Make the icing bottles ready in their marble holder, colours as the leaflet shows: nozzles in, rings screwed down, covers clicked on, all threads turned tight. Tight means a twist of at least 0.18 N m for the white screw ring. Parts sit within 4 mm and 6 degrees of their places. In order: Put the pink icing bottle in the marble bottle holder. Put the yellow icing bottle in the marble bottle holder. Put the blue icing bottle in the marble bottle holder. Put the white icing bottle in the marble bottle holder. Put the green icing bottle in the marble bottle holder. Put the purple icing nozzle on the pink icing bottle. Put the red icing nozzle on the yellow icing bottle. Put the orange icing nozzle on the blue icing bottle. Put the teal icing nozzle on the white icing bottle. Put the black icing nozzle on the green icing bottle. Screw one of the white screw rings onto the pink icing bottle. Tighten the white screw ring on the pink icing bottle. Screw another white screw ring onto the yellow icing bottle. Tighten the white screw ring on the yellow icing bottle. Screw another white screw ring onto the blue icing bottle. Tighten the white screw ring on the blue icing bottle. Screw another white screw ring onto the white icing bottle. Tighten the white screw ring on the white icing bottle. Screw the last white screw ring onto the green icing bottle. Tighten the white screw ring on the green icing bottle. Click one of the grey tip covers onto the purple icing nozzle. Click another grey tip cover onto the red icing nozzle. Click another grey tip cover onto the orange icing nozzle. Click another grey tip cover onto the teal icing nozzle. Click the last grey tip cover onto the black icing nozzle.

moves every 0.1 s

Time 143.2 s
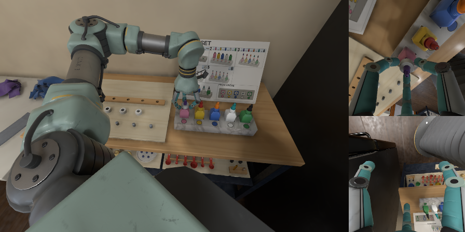C549 R597570246500600500424500565142t500418647i571541647m429541647e612496179 L510608359500600500592500462038t500527647i523487646m477486647e440540356 E541549

L500499499500419500500
L500499499500420500500
L500498499500420501500
L499498499500420501500
L499499499500419501500
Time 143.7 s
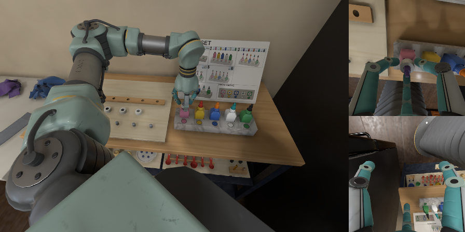C549 R597570246500600500424500565142t500418647i571541647m429541647e612495179 L510607359500600500581500559038t500527647i523487646m477486647e440543356 E541549

L499498499501419500500
L500499499501419500500
L500498498501419500500
L500499498500419500500
L499499499500419500500
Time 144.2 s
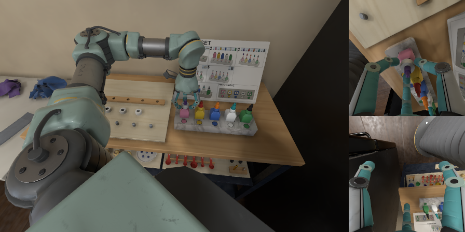C549 R597570246500600500424500565142t500418647i571541647m429541647e612495179 L510607359500600500490500600038t500527647i523487646m477486647e440547356 E541549

L499499499500421500500
L499498499500431500500
L499499499500444500500
L500499499500463500500
hold
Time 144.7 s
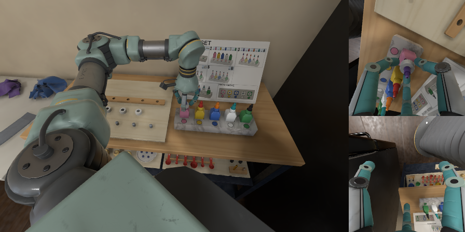C549 R597570246500600500424500565142t500418647i571541647m429541647e612495179 L510607359500600500423500564038t500527647i523487646m477486647e440551357 E541549

L500498499
hold
hold
hold
L500499499500501500500t500496500i497502500m504503500
L500499499500503500500t500495500i496502500
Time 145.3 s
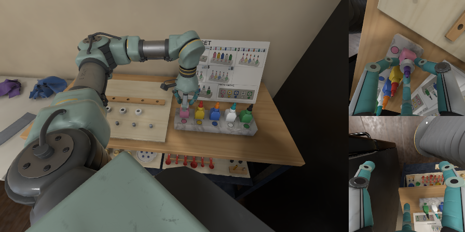C549 R597570246500600500424500565142t500418647i571541647m429541647e612495179 L510607359500600500421500561037t500526647i523487646m477487647e440552357 E541549

L500499499500506500500t500495500i496502500m504503500
L499499499500511500500t500495500i496502500m501501500
L499499499500520500500t500500499i496503500
L499499499500531500500t500498499i499501499m503502499
L500499499500546500500t500494497i494504497m510505496
